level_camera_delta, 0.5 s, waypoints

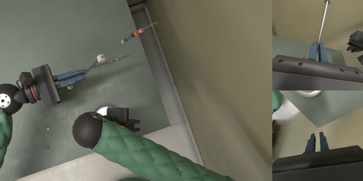R 2 783 -49, 53 85 0, 1 0 100, 14. L -163 720 102, 91 22 35, 36 0 -93, 7. Camera 1677, 1 100 8, 100 -1 0

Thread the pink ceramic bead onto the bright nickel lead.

R500500500 L512484505504498491493
